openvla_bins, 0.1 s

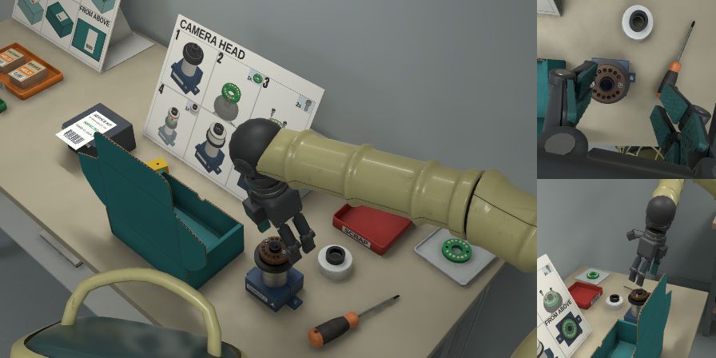R 29 95 1147, 19 61 77, 59 56 -58, 76. Camera 1832, 1 -72 -70

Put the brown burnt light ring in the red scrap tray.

124 126 131 120 120 134 172
